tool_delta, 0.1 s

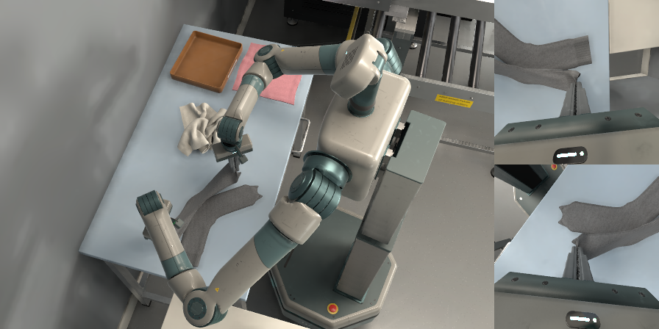R -108 1670 887, 0 100 0, -95 0 -33, 3. L -340 1671 631, 0 100 0, -28 0 -96, 2. Base. Camera 2609, -3 88 47, 100 4 0

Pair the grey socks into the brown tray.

R539478537500500498499 L541519536500500497498 B500500500
